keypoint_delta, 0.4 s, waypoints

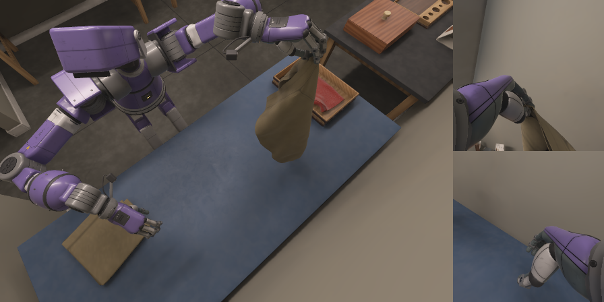R -280 790 81, 30 95 6, 77 -20 -61, 53, tips 15 13 124, 21 81 125, 4 81 125, -13 82 122. L 197 421 415, 72 67 -20, -64 74 18, 0, tips 11 -50 120, 22 -56 125, 3 -60 127, -13 -52 122. Base. Camera 1059, -3 92 38, 100 3 0

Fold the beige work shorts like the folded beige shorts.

R479523513453501481459518501t500505500i500497500m500499500r500499500 L527503537497503502503496501t509475485i498521490m501515493r500500500 B500500500
